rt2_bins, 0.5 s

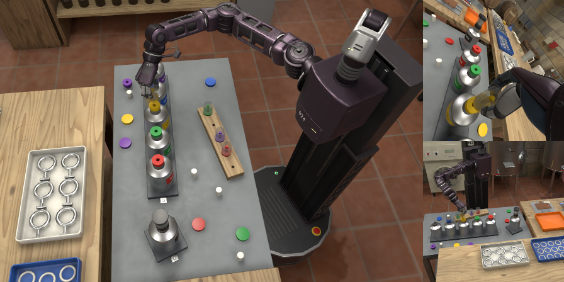R 493 -401 264, 0 0 -100, 78 63 0, 34, tips 12 10 104, 20 57 106, 5 58 105, -8 36 47, -18 35 43. Base. Camera 715 400 1250, -27 -45 -85, -88 47 4

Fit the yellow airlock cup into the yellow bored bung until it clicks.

0 128 130 105 128 128 128 198 131 146 118 127 118 123 128 119 124 128 129 128 128 128 128 128 128 128
